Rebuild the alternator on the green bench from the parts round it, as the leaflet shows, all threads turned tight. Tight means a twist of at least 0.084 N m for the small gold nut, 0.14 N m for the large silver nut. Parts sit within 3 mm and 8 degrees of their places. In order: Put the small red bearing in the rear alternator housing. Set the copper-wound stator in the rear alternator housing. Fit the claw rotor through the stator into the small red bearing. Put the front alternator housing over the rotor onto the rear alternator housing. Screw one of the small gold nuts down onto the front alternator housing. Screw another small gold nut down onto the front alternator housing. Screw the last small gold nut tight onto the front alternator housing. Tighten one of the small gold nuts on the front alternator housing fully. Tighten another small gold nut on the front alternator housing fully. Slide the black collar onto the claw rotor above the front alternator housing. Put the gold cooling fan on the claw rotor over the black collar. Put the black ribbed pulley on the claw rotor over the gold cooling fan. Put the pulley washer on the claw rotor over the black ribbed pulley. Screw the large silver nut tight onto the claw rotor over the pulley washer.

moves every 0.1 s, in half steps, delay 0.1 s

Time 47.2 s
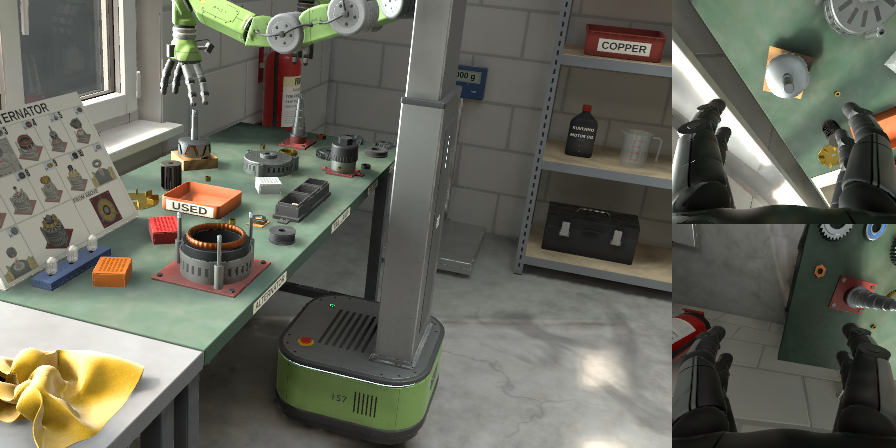C521 R477594872500600500493500400126t518426647i518574647m482574647r482426647e524551814 L404605742500600500568500427126t518574646i518426647m482426646r482574647e475556715

L503502505t500497500i500502500m500503500r500498499
L508504509t500491500i500508500m500508500r500493499
L512506510t500487501i500511500m500512500r500489500
L513508512t500489501i500511500m500512500r500489500
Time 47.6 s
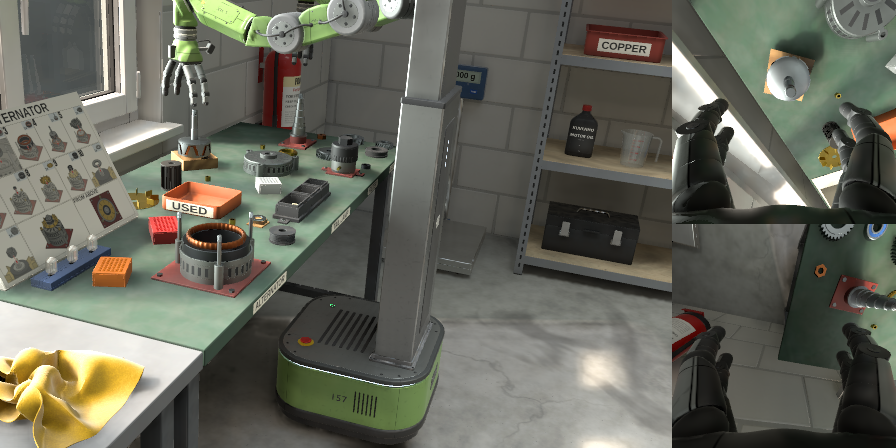C521 R477594873500600500493500400126t518426647i518574647m482574647r482426647e524551814 L405606744500600500568500427116t518565647i518434647m482434647r482567647e476556715

L513508512t500492500i500510500m500511500r500488500
L510506508t500495500i500510500m500511500r500489500
Lt500496500i500511500m500511500r500489500
Lt500495500i500510500m500511500r500489500
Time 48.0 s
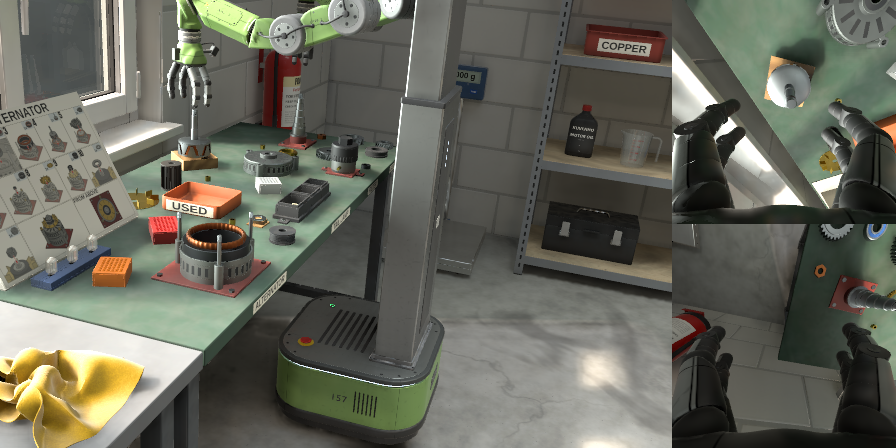C521 R477594873500600500493500400126t518426647i518574647m482574647r482426647e524551814 L407608746500600500568500427095t518557647i518446647m482448647r482553647e477557716

Lt500493500i500511500m500512500r500489500
Lt500492500i500511500m500512500r500489500
Lt500492500i500511500m500512500r500488500
Lt500492500i500511500m500512500r500488500
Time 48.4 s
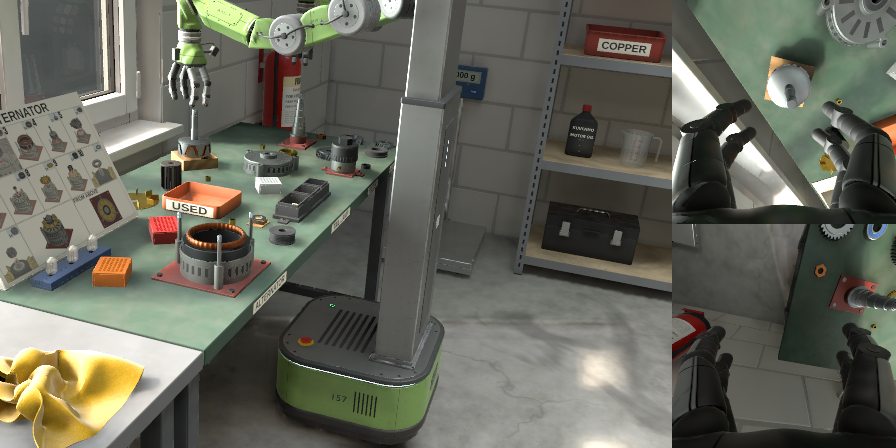C521 R477594873500600500493500400126t518426647i518574647m482574647r482426647e524551814 L407608746500600500568500427073t518548647i518459647m482461647r482540647e477557716

Lt500491500i500512500m500512500r500488500
L502500498t500491500i500512500m500505500r500489500
Lt500490500i500506500m500505500r500495500
Lt500488500i500505500m500504500r500496500
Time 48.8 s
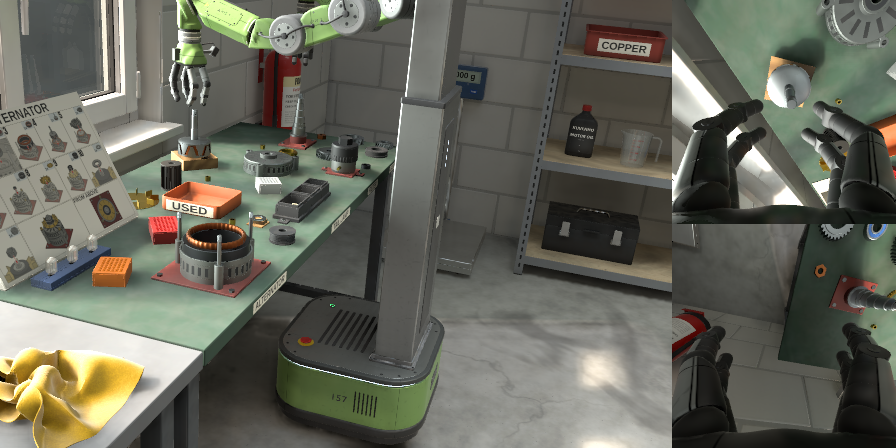C521 R477594873500600500493500400126t518426647i518574647m482574647r482426647e524551814 L407608746500600500568500427050t518537647i518471647m482471647r482528647e477557716

Lt500498499i500503499m500503499r500497499
Lt500491498i500516496m500515496r500485496
Lt500496500i500501500m500501500r500499500
Lt500492499i500509498m500509498r500492498
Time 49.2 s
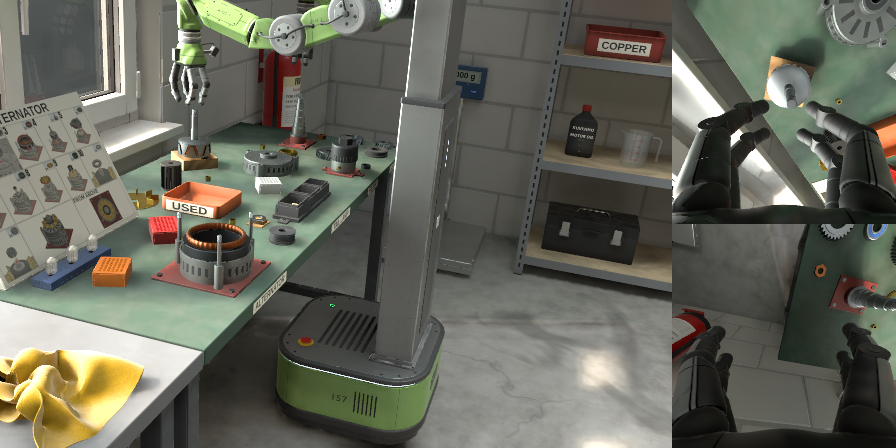C521 R477594873500600500493500400126t518426647i518574647m482574647r482426647e524551814 L407608746500600500568500427031t518528646i518480645m482480645r482519645e477557716

Lt500498501i500494502m500494502r500507502
L501500496i500495501m500495501
L503500493
L504504491t500501500
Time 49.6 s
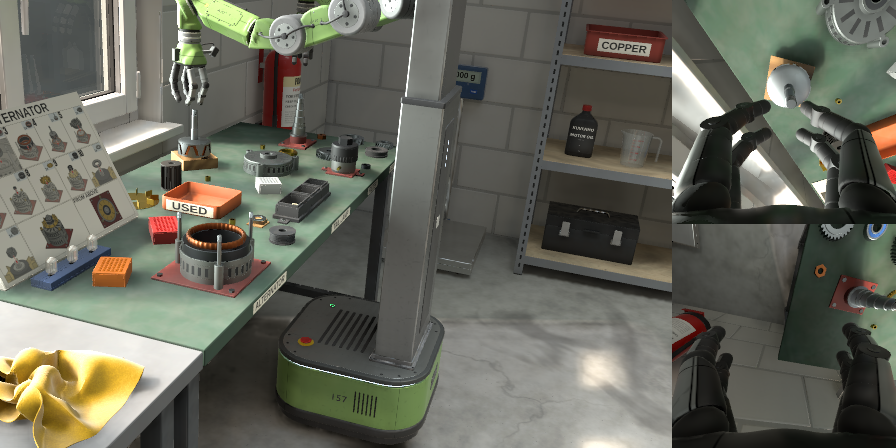C521 R477594873500600500493500400126t518426647i518574647m482574647r482426647e524551814 L407608745500600500568500427034t518526647i518475647m482475646r482525647e477557715

L504512487
L505522485
L504530487
L502536491
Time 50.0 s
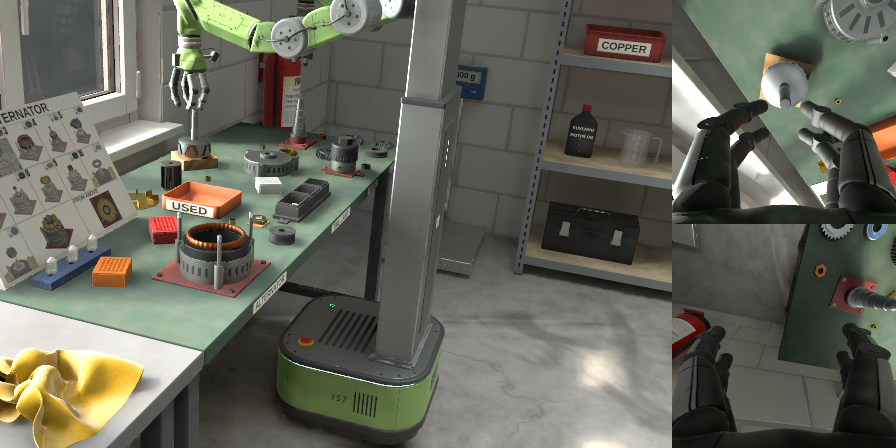C521 R477594873500600500493500400126t518426647i518574647m482574647r482426647e524551814 L408613743500600500568500427036t518526647i518474647m482474646r482526647e479559714

L501538496
L502536498500500500500
L502528500
L502518498
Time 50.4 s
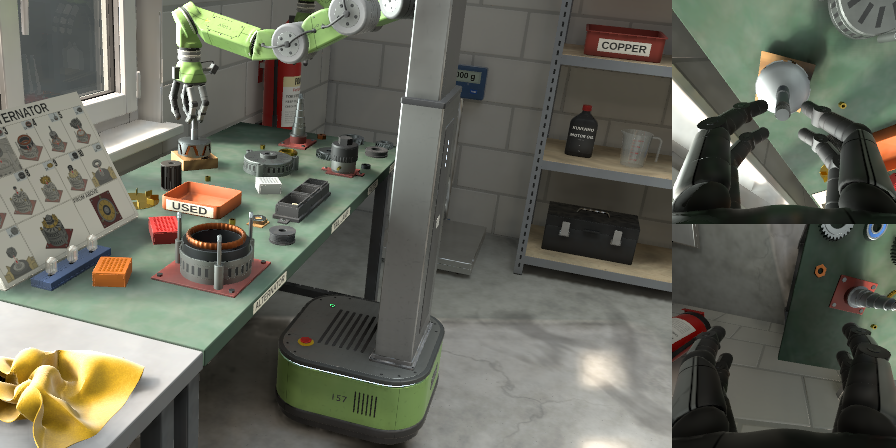C521 R477594873500600500493500400126t518426647i518574647m482574647r482426647e524551814 L407621742500600500568500427036t518526647i518474647m482474646r482526647e479562714

L502510500
L502504500
hold
hold
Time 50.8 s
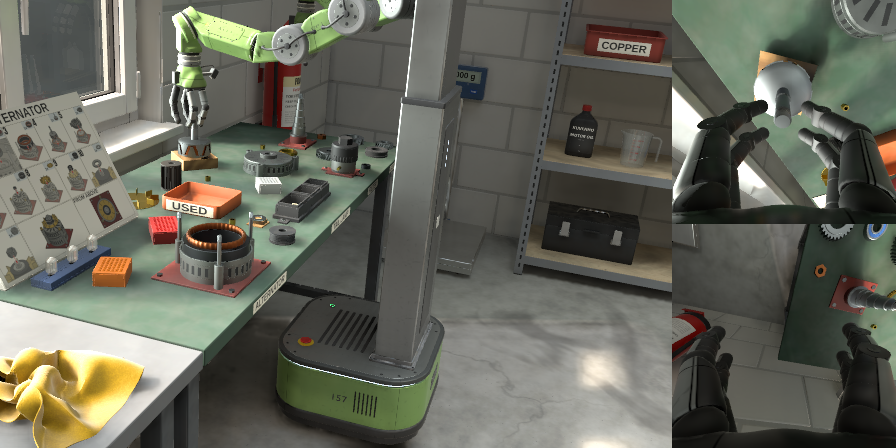C521 R477594873500600500493500400126t518426647i518574647m482574647r482426647e524551814 L408622743500600500568500427036t518526647i518474647m482474646r482526647e479562714

hold
Lt500495500i500505500m500505500r500495500
hold
Lt500495500i500505500r500495500
Lt500495500i500505500m500505500r500495500
Lt500495500i500505500m500505500r500495500
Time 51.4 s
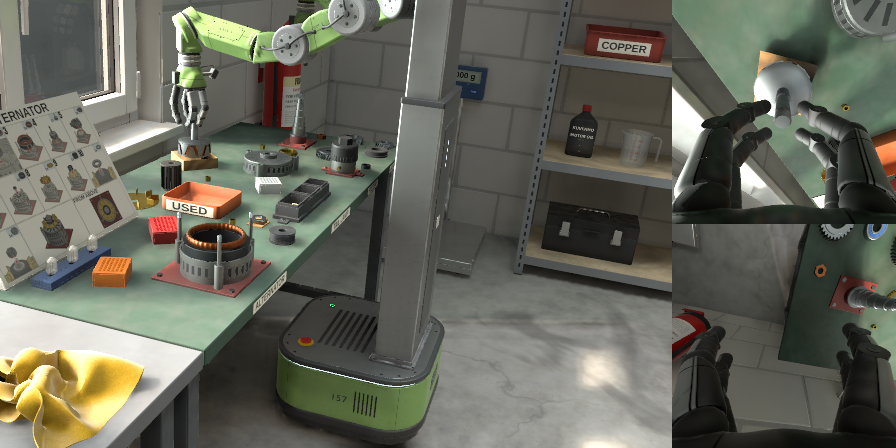C521 R477594873500600500493500400126t518426647i518574647m482574647r482426647e524551814 L408622743500600500568500427026t518521647i518479647m482479646r482521647e479562714

Lt500495500i500505500r500495500
Lt500495500i500506500m500505500r500495500
Lt500495500i500506500m500505500r500495500
Lt500495500i500501500m500505500r500494500
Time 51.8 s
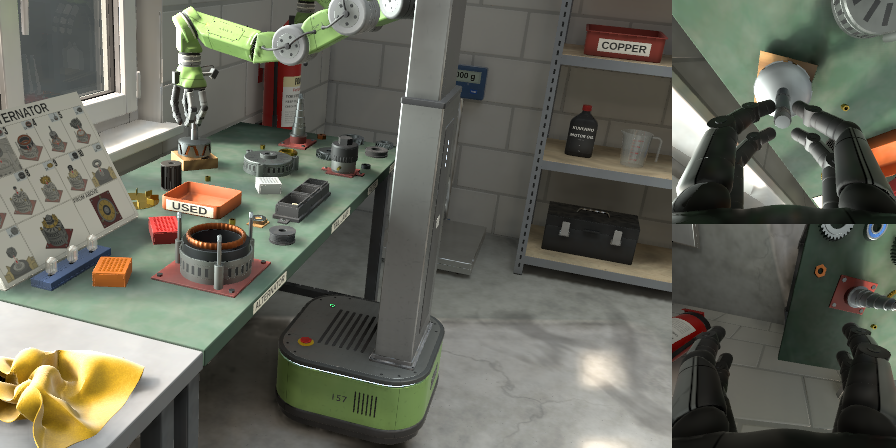C521 R477594873500600500493500400126t518426647i518574647m482574647r482426647e524551814 L408622743500600500568500427015t518515647i518484647m482484647r482516647e479562714

Lt500495500i500500499m500505500r500494500
Lt500500499m500505500r500494500
Lt500501499m500505500r500494499
Lm500505500r500494500
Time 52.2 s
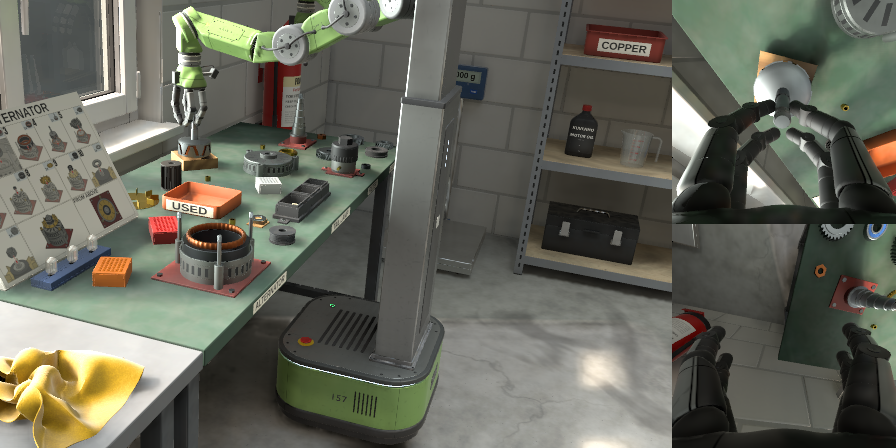C521 R477594873500600500493500400126t518426647i518574647m482574647r482426647e524551814 L408622743500600500568500427014t518513647i518483647m482490647r482509647e479562714

Lm500505500
Lt500495498i500509497m500508496r500492496
Lt500482492i500526488m500524486r500476485
Lt500472485i500539476m500537473r500464472
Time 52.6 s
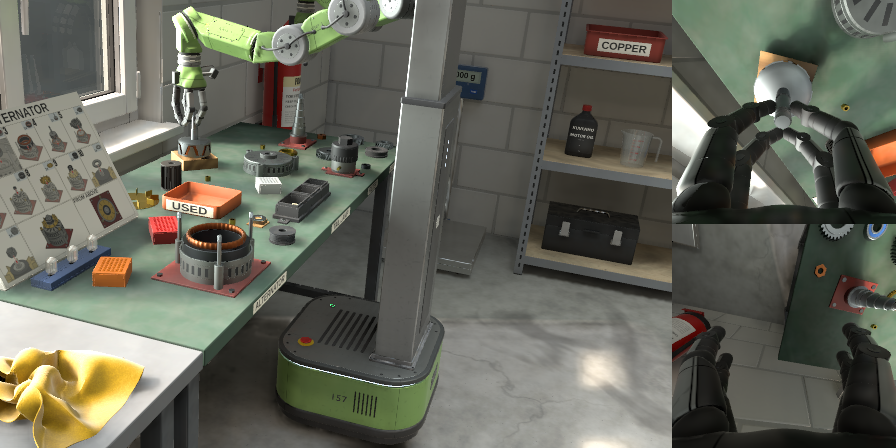C521 R477594873500600500493500400126t518426647i518574647m482574647r482426647e524551814 L408622743500600500568500427011t518512646i518485646m482494646r482505646e479562714

L502498498t500471482i500542472m500539469r500461469
L502496498t500471482
L502492498i500542472m500539470
L502486498
L502480498
L500474498
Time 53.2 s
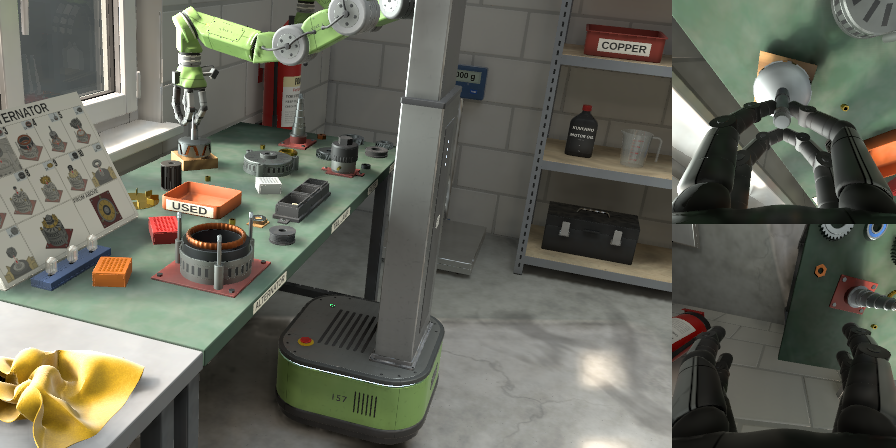C521 R477594873500600500493500400126t518426647i518574647m482574647r482426647e524551814 L408622742500600499568499427009t518510645i518485646m482495645r482504645e480562714

L500470500
hold
L502470502
hold
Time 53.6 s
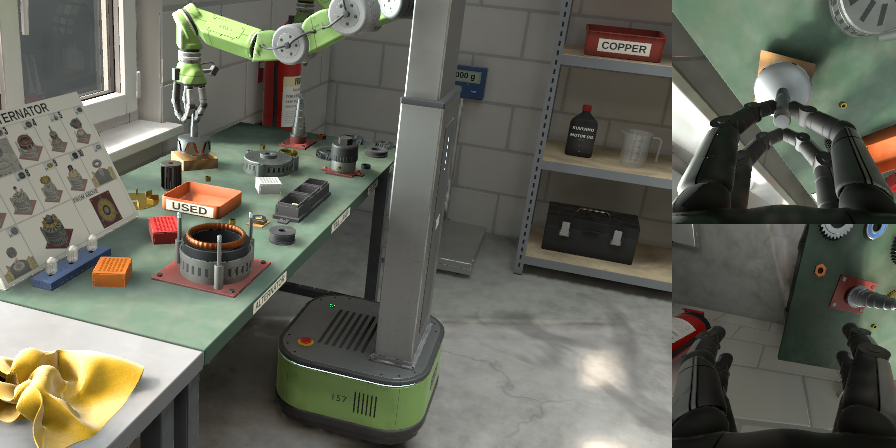C521 R477594872500600500493500400126t518426647i518574647m482574647r482426647e524551814 L408620742500600499568499427009t518510645i518486646m482495645r482504645e480561714

hold
hold
L502484498504500497500
L502478498505500497500
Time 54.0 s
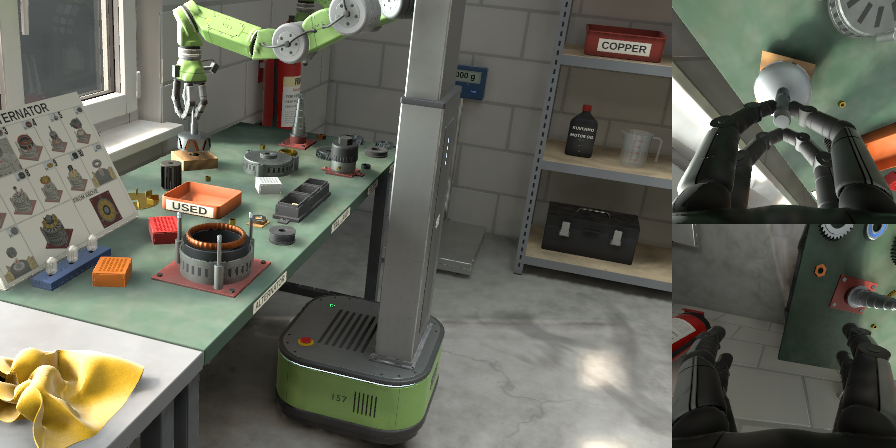C521 R477594873500600500493500400126t518426647i518574647m482574647r482426647e524551814 L408618742500600499568500427009t518510645i518486647m482495645r482504645e479561714

L501468496
L504460491
L506454478
L507452462
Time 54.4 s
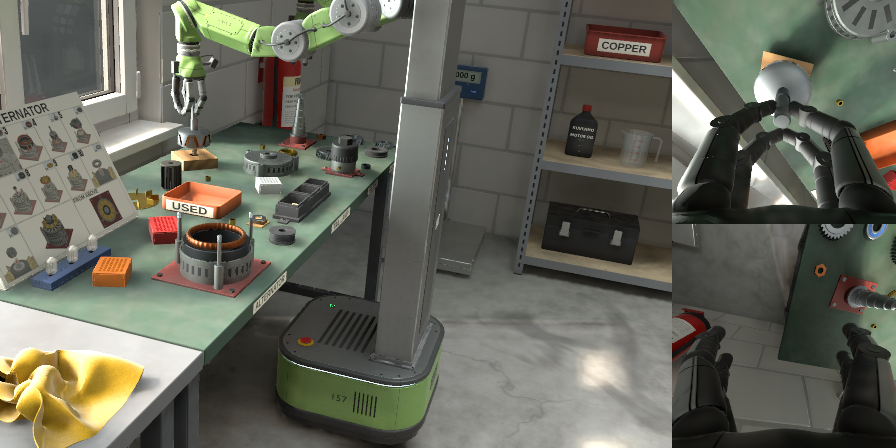C521 R477594873500600500493500400126t518426647i518574647m482574647r482426647e524551814 L408613741500600501568500427009t518510645i518486647m482495645r482504645e480559713

L508454439502498498500
L509458423502496498500
L509462423
L509468431
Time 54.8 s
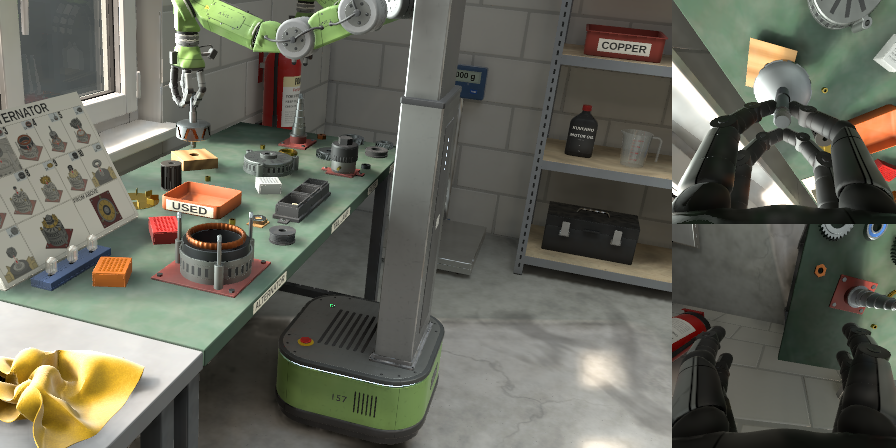C521 R477594873500600500493500400126t518426647i518574647m482574647r482426647e524551814 L409606727501600501569501428009t518510645i518486647m482495645r482504645e483557708

L509474451
L507480472502498500500
L504486489e498500498
Le494500501
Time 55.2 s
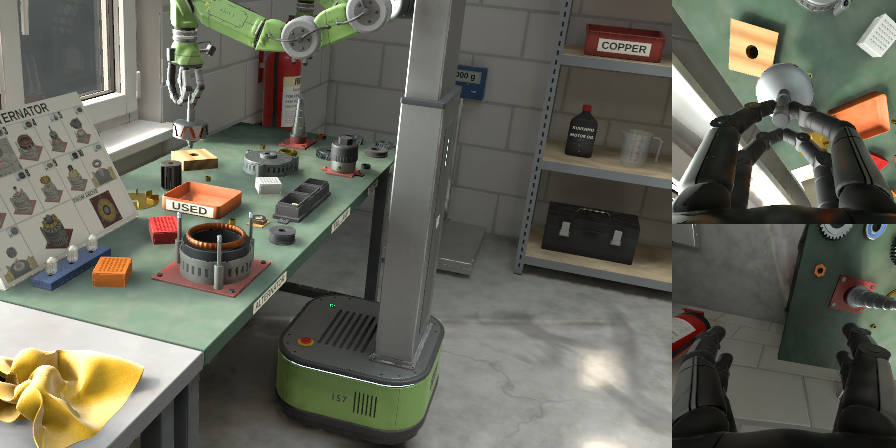C521 R477594872500600500493500400126t518426647i518574647m482574647r482426647e524551814 L410603718500600502570501429009t518510645i518486647m482495645r482504645e485557706

L502488502500500498500
hold
hold
hold
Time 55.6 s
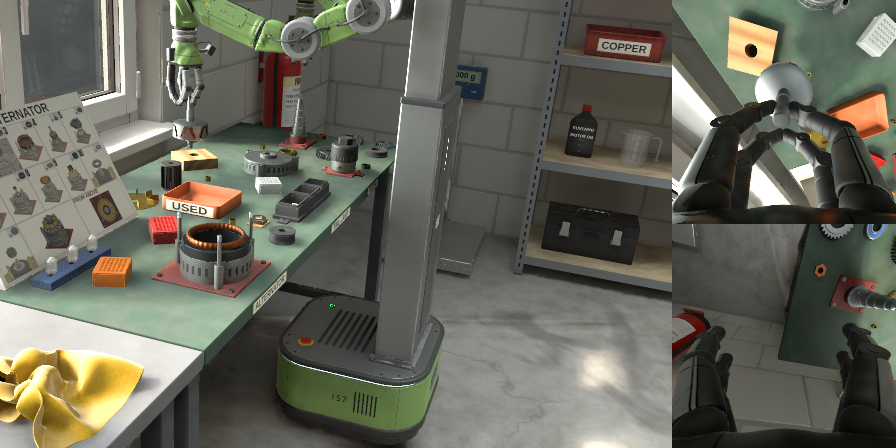C521 R477594872500600500493500400126t518426647i518574647m482574647r482426647e524551814 L409604718501600501570500429009t518510645i518486647m482495645r482504645e484557706

L504488499
hold
L504488501
hold
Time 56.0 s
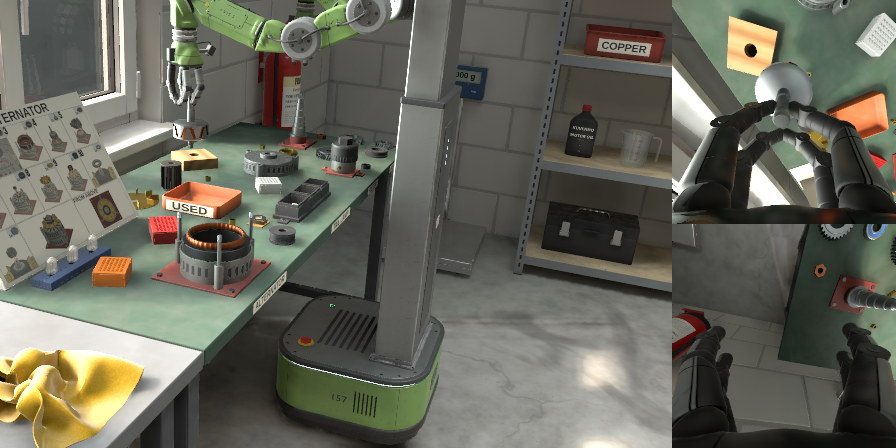C521 R477594872500600500493500400126t518426647i518574647m482574647r482426647e524551814 L410604718501600501570500429009t518510645i518486647m482495645r482504645e484557706

hold
hold
B498502500
B494507500
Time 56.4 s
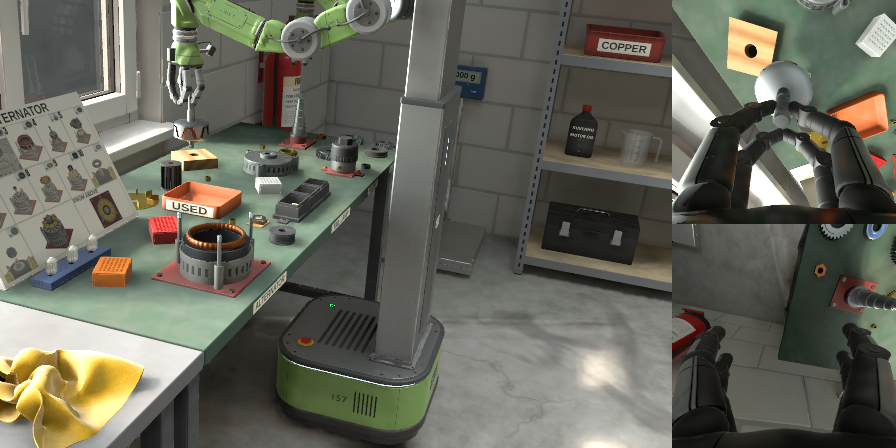C521 R477594872500600500493500400126t518426647i518574647m482574647r482426647e524551813 L410604718501600501570500429009t518510645i518486647m482495645r482504645e484557706

L504488497 B488515500
B482523500
B477530500
B471536500
